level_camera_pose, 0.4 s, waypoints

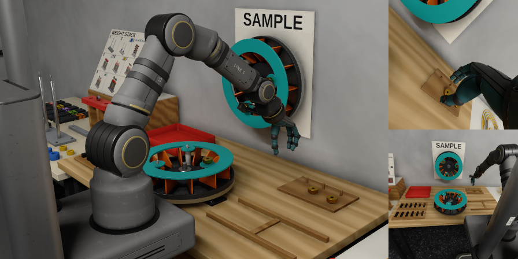R 231 484 1261, 0 100 -1, 80 1 59, 43, tips 13 11 105, 18 67 105, 4 67 105. Base. Camera 1430, -1 31 95, 100 4 0
R558621565500600499580501559043t500500500i500500500m500500500 B500500500

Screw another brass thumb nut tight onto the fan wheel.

R575629562500600500555500584043
